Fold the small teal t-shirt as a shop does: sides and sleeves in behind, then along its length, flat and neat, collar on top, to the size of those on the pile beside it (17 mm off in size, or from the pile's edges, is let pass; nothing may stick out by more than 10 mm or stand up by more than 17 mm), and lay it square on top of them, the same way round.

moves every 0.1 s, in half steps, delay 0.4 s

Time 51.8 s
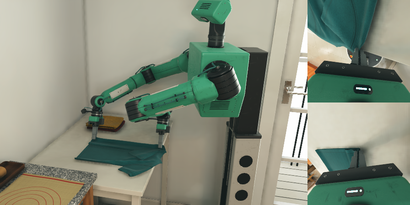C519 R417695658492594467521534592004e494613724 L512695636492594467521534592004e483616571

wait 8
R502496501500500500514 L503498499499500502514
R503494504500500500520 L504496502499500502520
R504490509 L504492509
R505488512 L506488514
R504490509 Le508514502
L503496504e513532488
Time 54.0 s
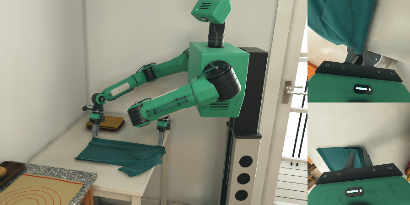C519 R418691661492594466521535591028e497610727 L513691639492594466521535591029e487621572

R503460495510500498500 L501460494511500497500
R503464495510500498500 L500464491511500497500
R501466489510500498503 L498468486510500498503
R499468484508500497500 L492472476507500499500
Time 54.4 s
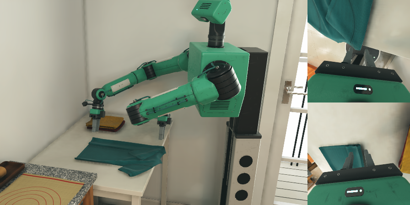C519 R418684663493595471521530593035e495606729 L513682641493596472521529593036e484618569

R498470481508500497500 L489472470507500499500
R497470476510500498500 L486474461508500497500
R496470469510500498503 L482474452508500497500
R494470459510500498500 L476476445508500497500
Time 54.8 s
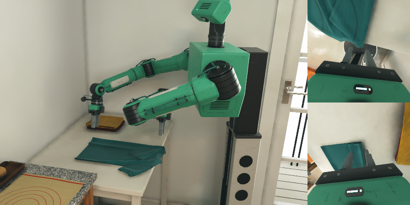C519 R418677662494597477522524595038e494603728 L513676639495597478522522595039e481617564

R494472454510500498500 L473478439508500497504
R492474449510500498500 L468480434508500497500
R491476446510500498503 L465482428508500497504
R491480444508500497500 L464484425508500497500
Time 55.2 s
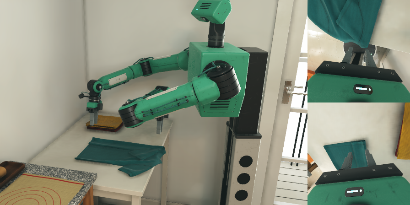C519 R416671656496599484522517596041e488600723 L509669630496599485522516596039e477614550

R490482441508500497500 L463486423507500499500
R490486441508500497500 L463490423507500499500e505476397
R491488439507500499500 L463492423507500499500
R492490444507500499500 L464494425505500498500
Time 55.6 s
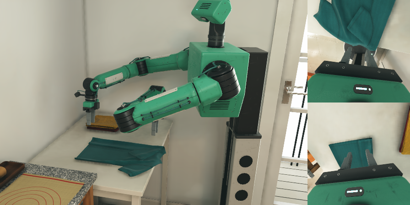C519 R414666646498600491522510597044e480598713 L501666616498600491522509597044e475612530

R493492447507500499503 L467494432505500498503
R492496453 L470496440
R494496459504500500500 L474498446503500499500
R496498473 L483498462503500499500
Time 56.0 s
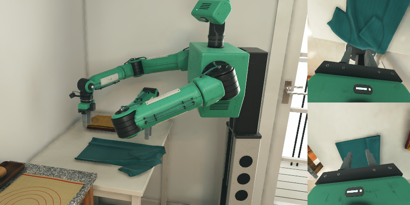C519 R412664635499600495523505597044e475598704 L494664602499600496522504597044e476608513

R500498487 L493498483
hold
hold
hold
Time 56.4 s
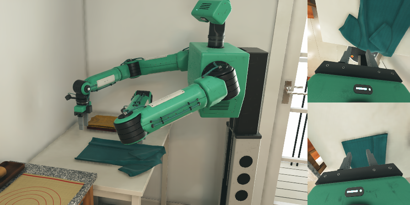C519 R410663625500600499523501597047e471597694 L487663589500600499523501597047e481605497

hold
R500502496 L495500493503502499500
R499506493500500500497 L487500486508504497497
R501512489 L478500482509504496500
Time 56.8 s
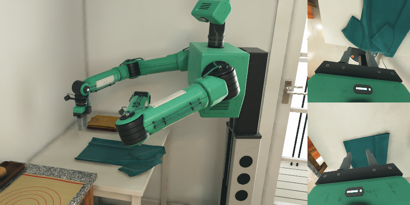C519 R409663623500600500523500597047e470597693 L485663587500600500523500597047e482605494

R500514487 L476502481511504497500
R500516487 L472504479512506495500
R498516486 L473506477513506496500
R499520484 L472510477514508494500
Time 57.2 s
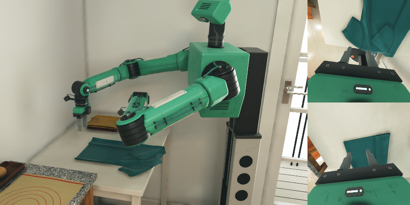C519 R409664622500600500523500597044e470598691 L483664585501600503524497597044e484604490

R500522482500500500497 L471514478516508495497
R498522481 L472516479517508493500
R498522481 L474518480517508493500e524502470
R498524481 L476522481519508494500
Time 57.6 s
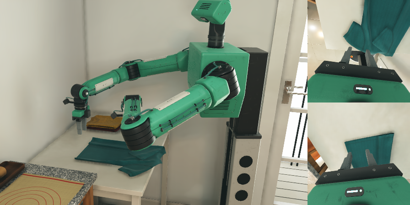C519 R408668619500600500523500597044e469600687 L477665581505599512528487595044e489604482

R499524479 L477526484519510494497
R498524481 L482528486519510494500
R497526480500500500497 L485526490517508493500
R497526480 L490528493518508491500
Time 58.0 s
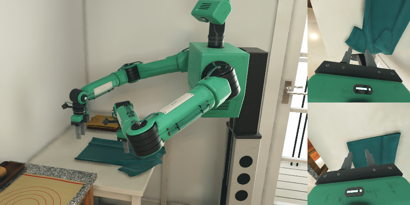C519 R408673616500600500523500597041e469602684 L472668577511597522532476592041e494605477

R498522481 L493528496517510493500
R499522484 L498528499516508495500
R499520484 L501528503514508494497
R499520484 L503530504513508496500
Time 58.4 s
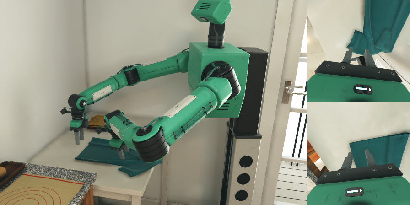C519 R407679611501600500523500597038e468605676 L467675573518592535537461584038e499609472

R498518486499500502497 L503532504510506498500
R500518487 L504532502507506499500
R499514488 L504532502506506496500
R500512491 L503528504505504498500
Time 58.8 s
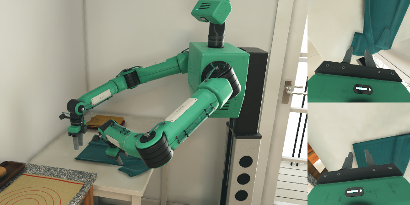C519 R406684607501600500523500597038e469607672 L466680573525587543539450577037e501613472

R499508493 L503524504505504498500
R502504496 L504514502
R503500499
hold
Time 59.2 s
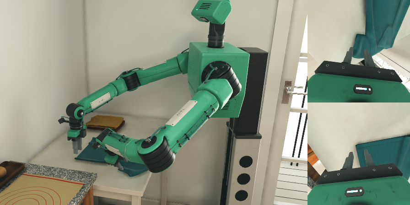C519 R405688604500600500523500597035e469609667 L466688573529583548542444571035e503618474

hold
hold
hold
R503498504 L501498503
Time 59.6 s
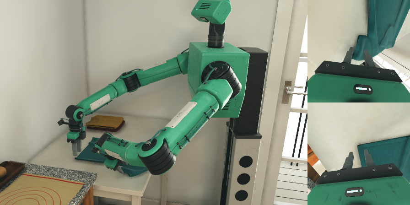C519 R405689603500600500523500597035e469609666 L466691573530582549543442570035e504620475

hold
R503498504
L501498503
hold
L502498501499500502500
R504500502 L504496502495500504500
R504502502 L505496503490502506500e487486504
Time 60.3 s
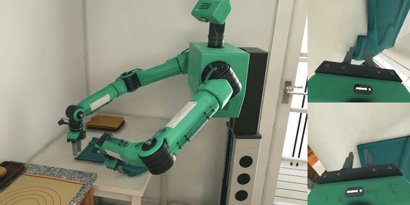C519 R405689603500600500523500597035e469609666 L466691574530582549543443570035e503620475

R503504504 L505496503487504509500
R501506503500500500497 L505496503484504510497
R502508501 L507496504483504512500
R504508502 L507496504480504512500
R504508502 L507498504479504514500
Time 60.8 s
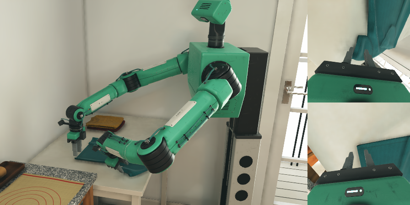C519 R405690603500600500523500597035e469609666 L467691574527586544546449572035e501617475

R504508502 L504498505477504515500
R502508501 L504500505478506516500
R502508501500500500497 L505502503479506514500
R502508501 L505508503483504512500
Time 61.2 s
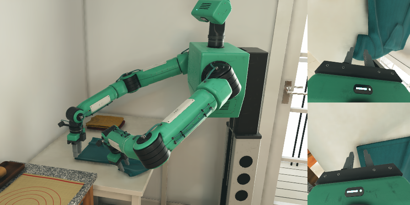C519 R405692603500600500523500597032e469610666 L468690574520593531552463577032e498615477

R504506502 L505514503484504510500
R504506502 L504518505487504509500
R503506504 L504518502488502510500
R504506502 L502516501491502509500
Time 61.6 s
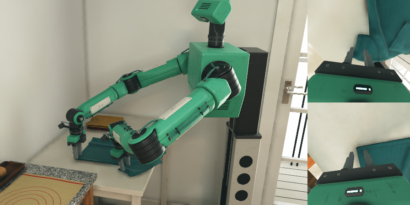C519 R405695603500600500523500597029e470611664 L468691575512598516557480579032e494614482

R504504502 L504514502492502507500
L502510501
hold
hold
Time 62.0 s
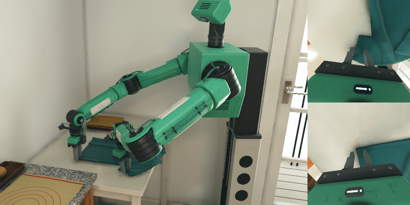C519 R405696604500600500523500597029e470612664 L469695575505600508560491579032e492615485

hold
R502500501 L502500501
R502502501 L502504501
R502502501
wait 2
